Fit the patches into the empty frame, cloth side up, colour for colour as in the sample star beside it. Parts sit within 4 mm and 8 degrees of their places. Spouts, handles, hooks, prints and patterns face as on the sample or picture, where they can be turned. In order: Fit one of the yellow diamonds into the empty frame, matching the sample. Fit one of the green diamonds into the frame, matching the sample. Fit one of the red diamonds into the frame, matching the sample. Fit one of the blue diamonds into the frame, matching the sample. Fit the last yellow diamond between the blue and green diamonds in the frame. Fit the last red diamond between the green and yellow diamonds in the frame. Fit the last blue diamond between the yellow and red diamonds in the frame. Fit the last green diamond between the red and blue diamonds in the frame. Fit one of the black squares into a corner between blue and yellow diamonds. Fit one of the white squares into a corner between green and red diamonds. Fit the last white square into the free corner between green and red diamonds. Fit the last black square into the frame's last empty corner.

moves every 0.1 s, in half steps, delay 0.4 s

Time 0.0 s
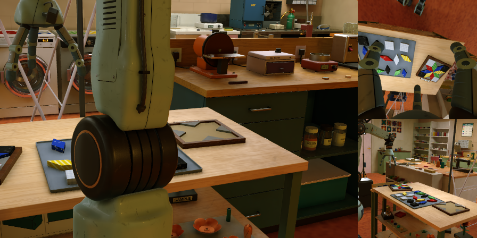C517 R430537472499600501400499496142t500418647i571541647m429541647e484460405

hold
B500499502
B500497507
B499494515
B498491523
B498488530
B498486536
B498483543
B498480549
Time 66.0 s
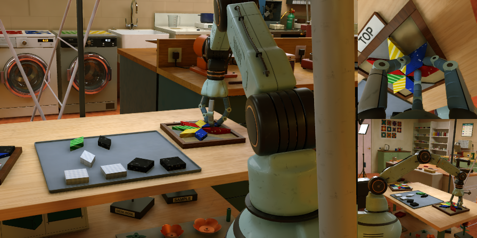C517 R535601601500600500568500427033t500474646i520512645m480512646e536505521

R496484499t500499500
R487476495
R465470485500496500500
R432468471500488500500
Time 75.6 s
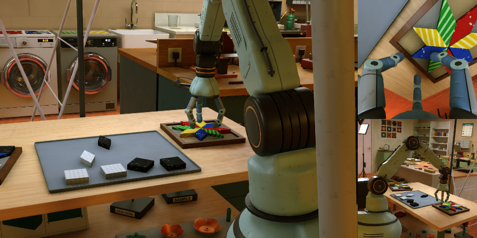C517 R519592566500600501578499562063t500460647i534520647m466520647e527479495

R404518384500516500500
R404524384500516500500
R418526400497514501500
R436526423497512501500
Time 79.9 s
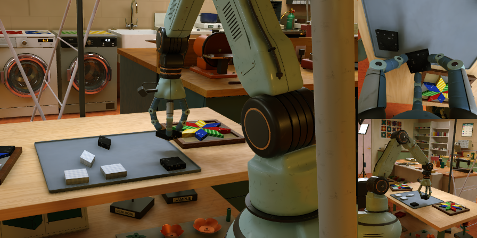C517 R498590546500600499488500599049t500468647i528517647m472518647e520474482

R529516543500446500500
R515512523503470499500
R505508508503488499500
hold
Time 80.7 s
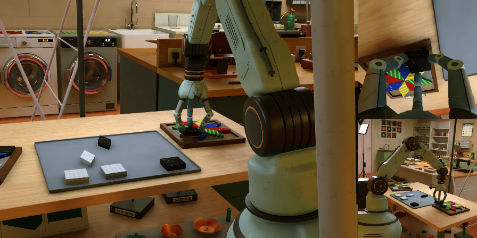C517 R515596570500600500409500542049t500468647i528517647m472518647e525484500

R501504498
R501508498500498500500
R500510500
R499510502
R501508504
R502506505
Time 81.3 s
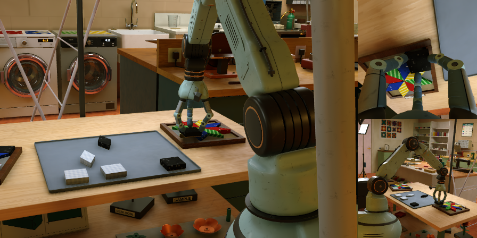C517 R515596570500600500409500542049t500468647i528517647m472518647e525484500

R502506505
R501506503
R502506501
R500506500
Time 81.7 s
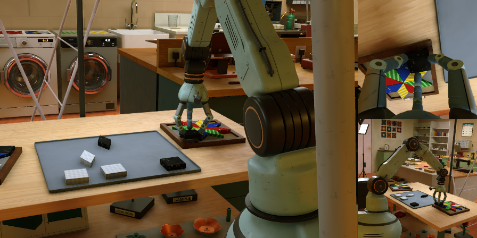C517 R515598570500600500409500541049t500468647i528517647m472518647e525485501

R500508500
R500508500
hold
hold
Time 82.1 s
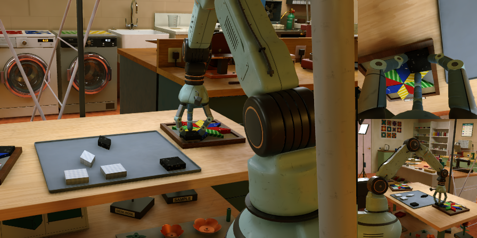C517 R515600571500600500409500541049t500468647i528517647m472518647e525486502

hold
Rt500506498i492494497m509494497
Rt500501499i497497499m503497498
Rt500495500i503501500m496501500
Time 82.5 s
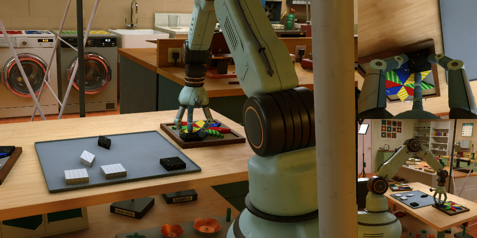C517 R515601571500600500409500541049t500468647i528517647m472518647e525486503

Rt500494500i505503500m494502500
Rt500494500i506503500m493503500
Ri504502500m496502500
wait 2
R500498500
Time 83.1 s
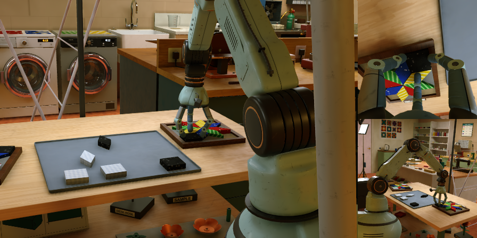C517 R515601571500600500409500541054t500464647i530518647m470518647e525486503

R500492500
R495484496t500499500
R489476490
R471470470
R443470441
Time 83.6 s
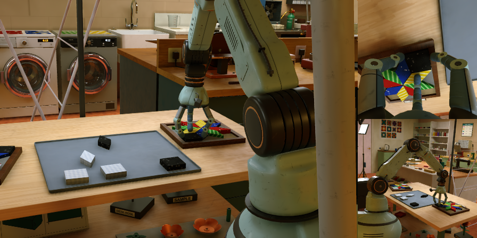C517 R515601571500600500409500541062t500461646i534520647m466520647e525486503

R420474417500502500500
R402480402
R392488392500502500500
R391496390
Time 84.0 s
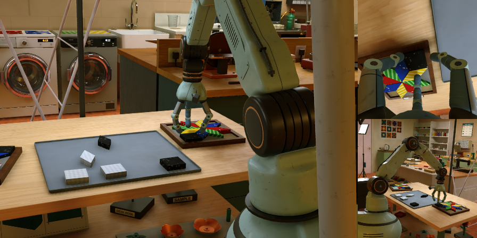C517 R512596568500600500409500541063t500460646i534520647m466520647e524483498

R394500393497502501500
R394502393497502501500
R392506392
R389512391500502500500
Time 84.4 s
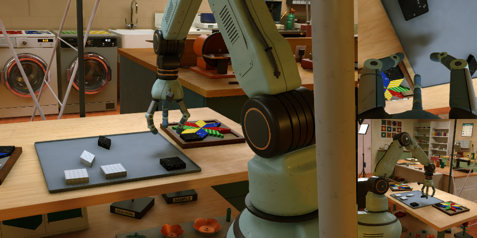C517 R492592547500600501409500542063t500460646i534520647m466520647e517476484

R394520395
R395524396497502501500
R407526406
R428526429499502502500
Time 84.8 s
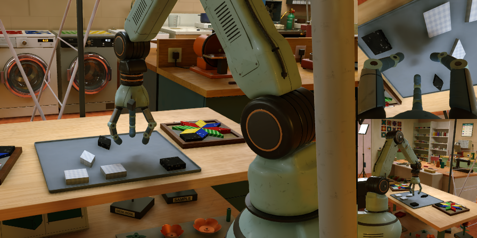C517 R469592524500600501410500543063t500460646i534520647m466520647e510474472

R454522456499502502500
R478516479
R493510495
hold
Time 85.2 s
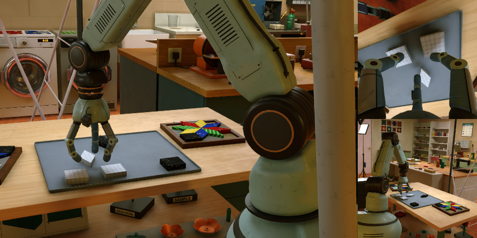C517 R447597501501600501410501545063t500460646i534520647m466520647e501477465

hold
hold
R501504498
R501508496
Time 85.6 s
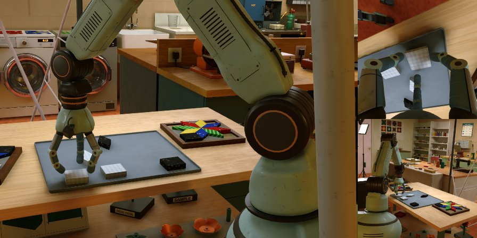C517 R440600495500600500411500545063t500460646i534520647m466520647e496480464

R501510496
R501512498
R500512500
R500508500t500506500i495497500m505497500
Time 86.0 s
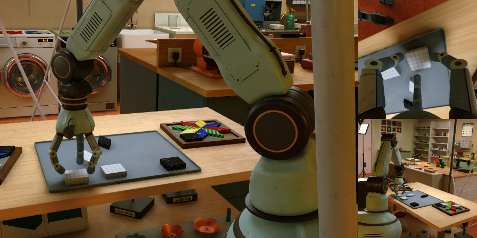C517 R440601495500600500411500545063t500460646i534520647m466520647e496480464

Rt500512500i490494500m511494500
Rt500512500i490494500
Rt500500499i498499499m502499499
Rt500505498i492495497m509495497
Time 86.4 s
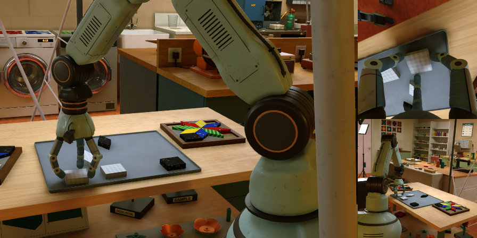C517 R441603495500600500411500545063t500460646i534519647m466520647e495481464

Rt500507497i490494496m510494496
hold
Rt500507498
R500500500
R500494500
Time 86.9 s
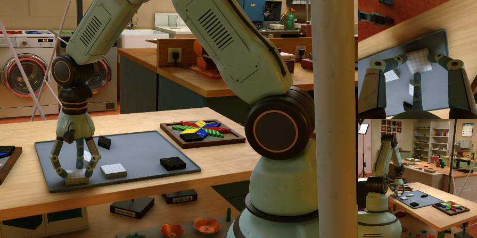C517 R441603495500600500411500545050t500468646i529516647m471517647e495481464

R500486500
R501472503
R505460508
R517456530500498500500
R531458554
R547468586
R562478610
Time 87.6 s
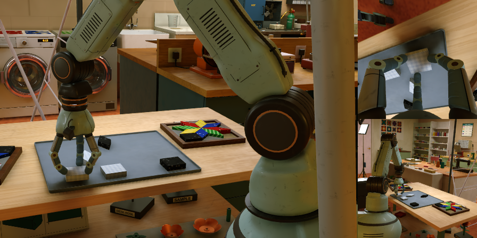C517 R441600495500600500411500545050t500467646i529516647m472517647e497479464

R569488621
R572498624500498500500
R570502624
R572502624
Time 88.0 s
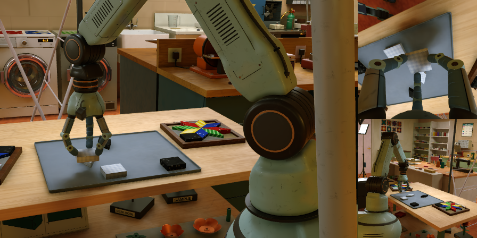C517 R447591506500600500410500544050t500467646i529516647m472517647e503476466

R570500622
R572500624501498498500
R570502624
R572504624
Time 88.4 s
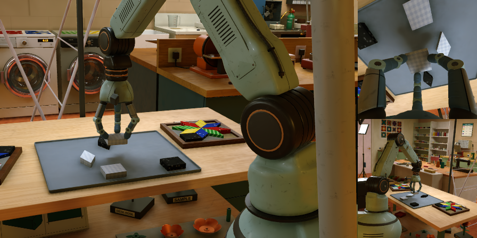C517 R464590537499600499410500544050t500467646i529516647m472517647e508479481

R571508626
R570512624502498501500
R569516621
R564518615
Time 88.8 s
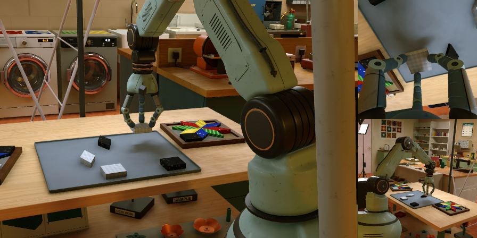C517 R478590560500600499410500543050t500467646i529516647m472517647e511485493

R553518594
R538518565
R519512535
R504508512
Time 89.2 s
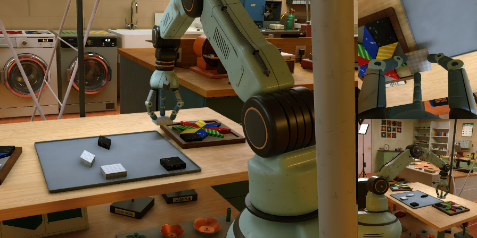C517 R494592588500600499409500542049t500467646i529516647m472517647e517498511

hold
hold
hold
hold
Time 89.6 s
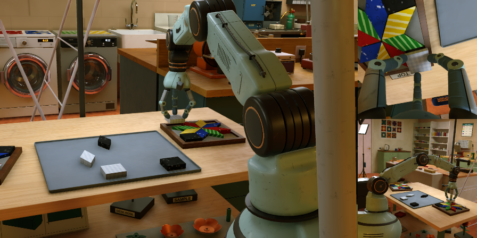C517 R503596603500600499409500542049t500467646i529516647m472517647e522512521

R500502500
R500506500
R500510500
R501510498
R503508497
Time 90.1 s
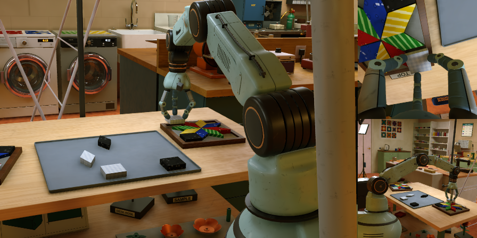C517 R503596603500600500409500542049t500467646i529516647m472517647e522512521

R505506498
R505506498
R503506499
R502506501
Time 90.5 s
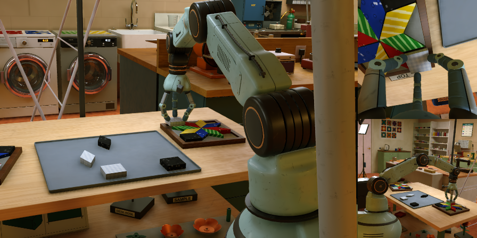C517 R503598603500600500409500542049t500467646i529516647m472517647e522512522

R500506500
R500506500
R500506500
R500504500
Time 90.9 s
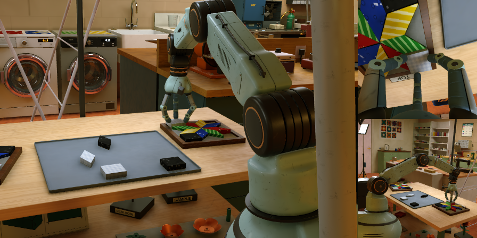C517 R504599602500600500409500542049t500467646i529516647m472517647e522512521

hold
hold
hold
Rt500504499i494496498m506496498
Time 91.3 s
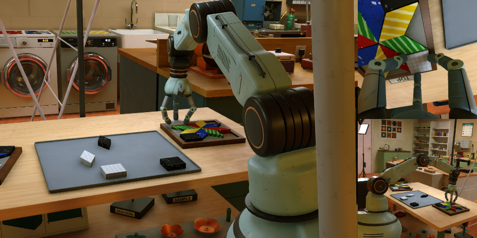C517 R504601603500600500409500542049t500467646i529516647m472517647e522512522

Rt500498500i500500499m500500499
Rt500494500i505503500m495503500
Rt500494500i506504500m494503500
hold
Ri502501500
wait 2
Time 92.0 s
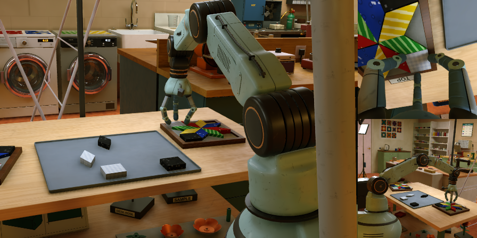C517 R504601603500600500409500542055t500464646i530517646m470518646e522513522

R500496500
R498488499t500499500i501501500
R496480492
R489474477
R476470442
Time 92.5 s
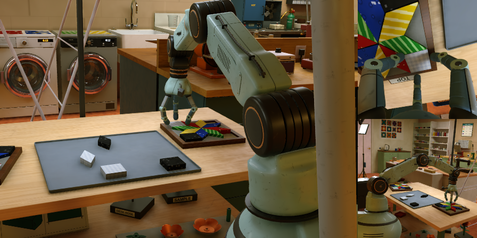C517 R504601602500600500409500542062t500461646i534519646m466519646e522513522

R462470407500498500500
R448474379
R443484364498496499500
R442492362498496499500
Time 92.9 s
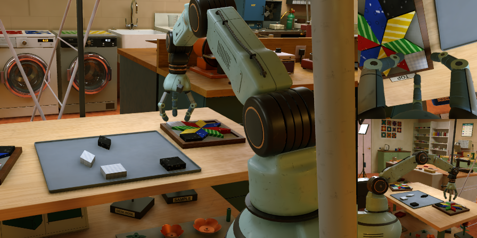C517 R502596599500600500409500542063t500460646i534520646m466519646e522509520

R441498359
R441500359498498499500
R440502357498496499500
R441508359
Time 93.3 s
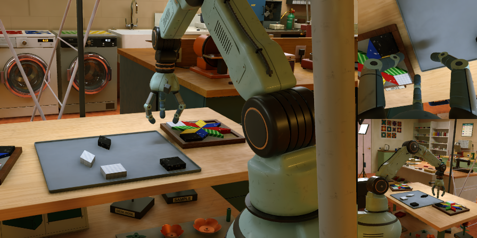C517 R491592572500600501408500540063t500460646i535520646m466519646e516490502

R442514362498498499500
R440522361498496499500
R445524371
R455524396497498501500
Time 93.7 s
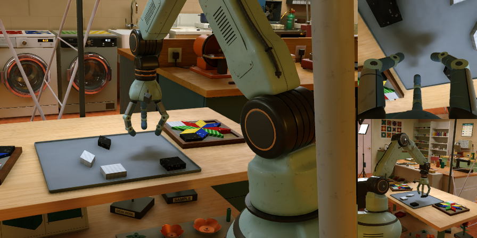C517 R476592537500600501408500538063t500460646i535520646m466519646e512476479

R467524426
R480518461
R493512485
R497506497
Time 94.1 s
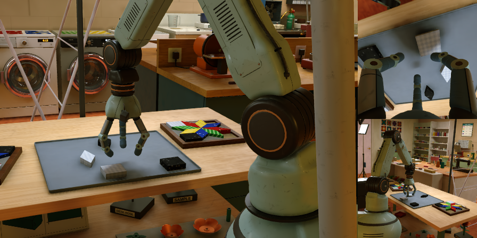C517 R466597512501600501407500536063t500460646i535520646m466519646e509473469

hold
hold
hold
R499504502
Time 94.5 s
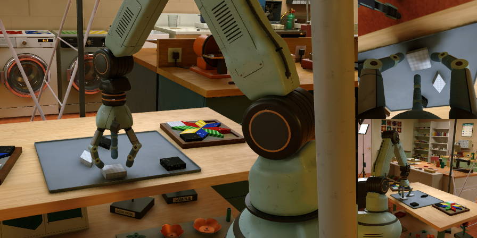C517 R463600504500600500407500536063t500460646i535520646m466519646e507473466

R499508504
R499512502
R502514501
R502512501
R500506500t500505500i495497500m505497500
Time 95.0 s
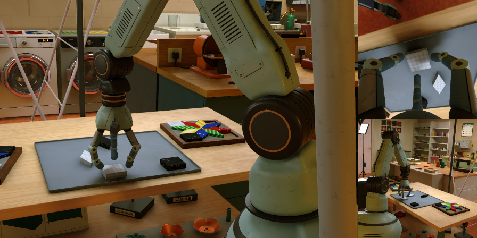C517 R462601504500600500407500536063t500460646i535520646m466519646e506474467

Rt500511500i490494500m510494500
R500502500t500511500i490494500m510494500
Rt500511500i490494500m510494500
R500502500t500501499i498498499m503499499
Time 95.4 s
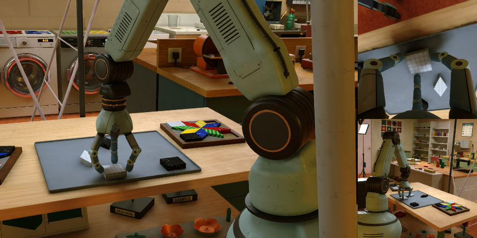C517 R462603505500600500407500536063t500460646i535520646m466519646e505475467

Rt500505498i493496497m507496497
Rt500506497i492495496m509495496
hold
R500500500
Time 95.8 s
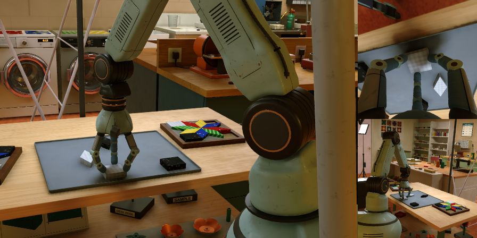C517 R462603505500600500407500536049t500468648i529517648m472516648e505475467

R500494500
R500484500
R501472503
R508462507
R528456523
R550458544500502500500
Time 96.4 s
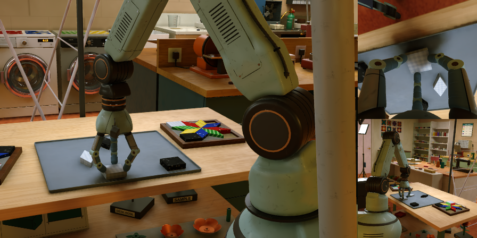C517 R462603505500600500407500536049t500467647i529516647m472516647e505475467

R577468569
R597478589500502500500
R607488599
R610498600501502498500
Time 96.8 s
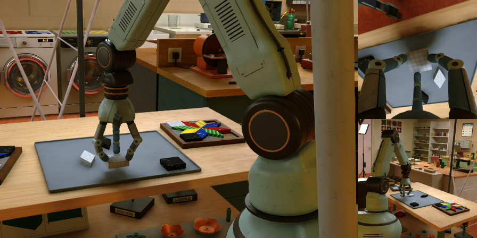C517 R465595507500600500407500536049t500467646i529516647m472516647e510471465

R613502603501504498500
R612502601
R612502601501502498500
R613504603503502499500
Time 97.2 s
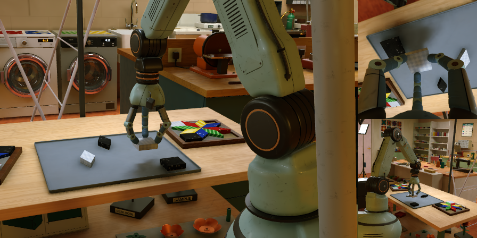C517 R485590525499600500407499537049t500467646i529516647m472516647e518469469

R612508603503504499500
R615512604
R610516600501502498500
R606520594
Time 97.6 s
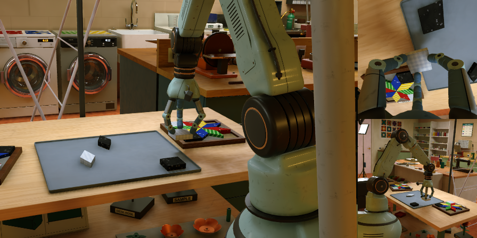C517 R510590547499600499408500539049t500467646i529516647m472516647e524472482

R585520576503502499500
R560518556503502499500
R531514531
R512510513
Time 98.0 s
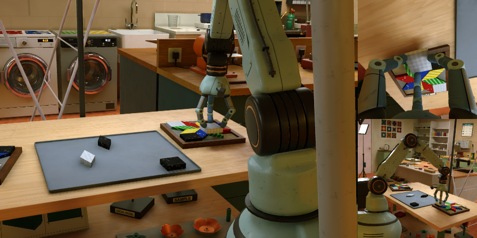C517 R534592569499600499409500541049t500467646i529516647m472516647e533480498

hold
hold
hold
R499504502
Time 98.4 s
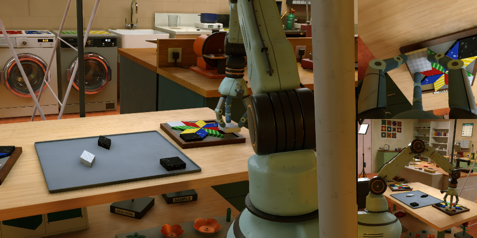C517 R548595582500600499409500542049t500467646i529516647m472516647e540487508

R501508504500502500500
R501510504
R501510503
R497508501
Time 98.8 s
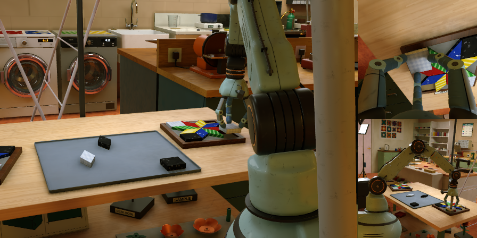C517 R548596582500600500409500542049t500467646i529516647m472516647e540488509

R495508502
R495506502
R497506501
R497506501
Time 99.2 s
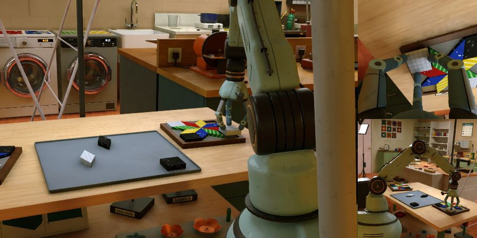C517 R548598583500600500410500543049t500467646i529516647m472516647e540489510

R498506499
R500506500
R502508501
R502506501
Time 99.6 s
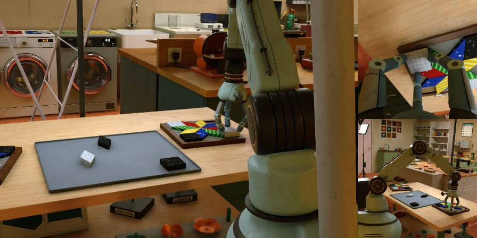C517 R547599583500600500410500543049t500467646i529516647m472516647e540490511

hold
hold
Rm508495497
Rt500502499i496498498m504498498
